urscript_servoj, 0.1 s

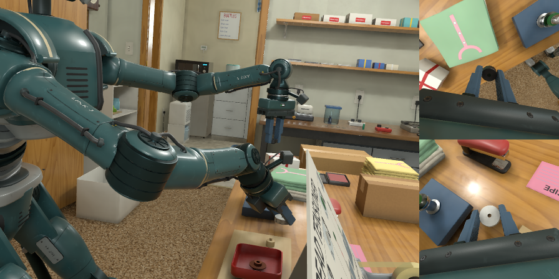R joints 65 23 -83 83 -137 45 37, 603 1 38, 57 41 -71, 57 -82 -1, 36. L joints 78 29 -54 55 -117 107 143, 606 291 169, 0 0 -100, -83 -56 0, 26. Torso joints 332. Base. Camera 409 -873 380, 1 98 -19, 100 1 9
servoj([1.1387, 0.3962, -1.4569, 1.4400, -2.3841, 0.7786, 0.6402]) # right
rq_move(172) # right
servoj([1.3565, 0.5042, -0.9496, 0.9538, -2.0430, 1.8634, 2.4888]) # left
rq_move(196) # left
set_torso([0.332])
set_base([0.000, 0.000, 0.0000])

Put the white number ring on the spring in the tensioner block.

servoj([1.1959, 0.3892, -1.4366, 1.4835, -2.3152, 0.8380, 0.6051]) # right
rq_move(255) # right
servoj([1.3562, 0.5046, -0.9495, 0.9550, -2.0429, 1.8636, 2.4894]) # left
rq_move(227) # left
set_base([0.000, 0.000, -0.0003])
